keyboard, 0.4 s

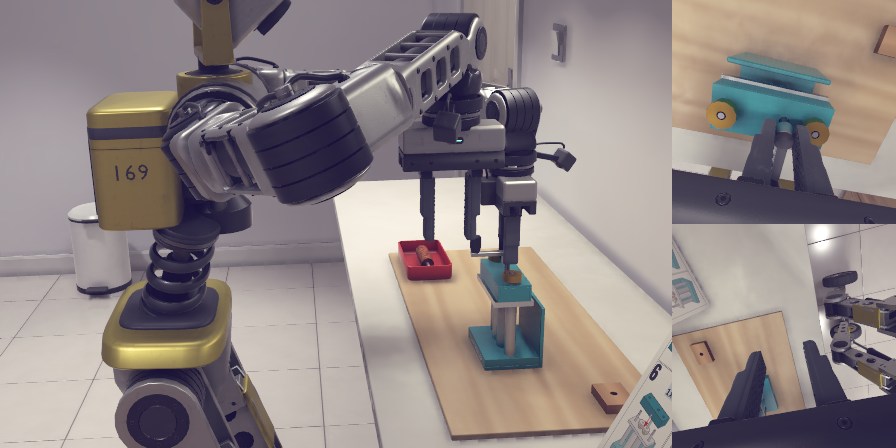R 121 290 924, 0 100 0, -100 0 -5, 36. L 240 407 1172, 0 100 0, 5 0 -100, 17. Base. Camera 581, -1 29 96, 100 3 0

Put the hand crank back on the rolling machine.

L> r1 z12
